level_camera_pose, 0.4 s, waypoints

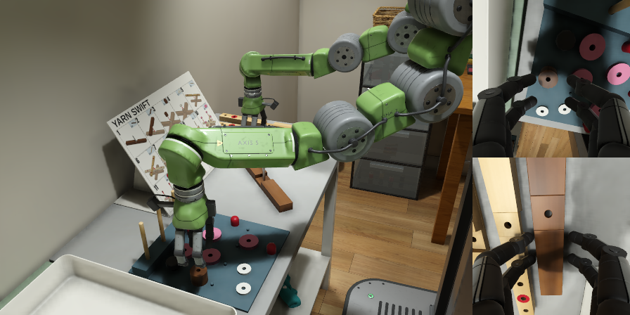R 29 676 1347, 0 100 0, -40 0 -92, 48, tips 18 -32 147, 18 32 147, -18 32 147, -18 -32 147. L -116 619 688, 0 100 0, 18 0 98, 41, tips 18 29 147, 18 -29 146, -18 -29 146, -18 29 146. Base. Camera 703, -3 49 87, 100 5 0
R507669587500600500460500408048t500500500i500500500m500500500r500500500 L471655422500600500518500598041t500500500i500500500m500500500r500500500 B500500500

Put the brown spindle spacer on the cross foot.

R508669587500600500460500408053t500498500i500503500m500503500r500497500 L471655422500600500518500598042t500501500r500501500
